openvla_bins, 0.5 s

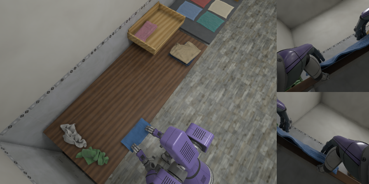R 81 362 1570, -83 -25 50, -31 -54 -78, 44, tips 15 17 124, 21 76 125, 5 76 125, -12 77 122. L -33 494 1507, -63 -48 61, 23 64 74, 45, tips 15 -15 125, 21 -75 126, 4 -76 125, -12 -76 122. Base. Camera 1583, 2 -41 -91

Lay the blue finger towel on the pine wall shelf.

127 127 126 128 128 128 78 128 131 128 128 122 128 127 122 128 128 122 128 127 127 127 128 128 128 73 128 123 128 128 135 128 128 134 128 128 134 128 128 128 128
